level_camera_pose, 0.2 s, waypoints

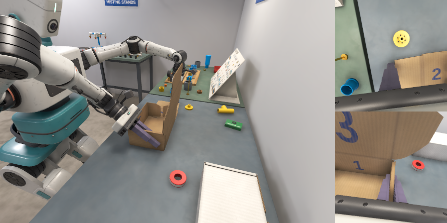R -29 416 459, 77 61 -18, -23 0 -97, 9. L 70 436 854, 1 100 4, -23 4 -97, 0. Base. Camera 1255, 2 52 86, 100 -3 0
R493604365577561482477500403009 L517609463501600504477504403000 B500500500

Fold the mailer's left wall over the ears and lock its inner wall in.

R493604365577561482477501403007 L517605462501600503477504403000
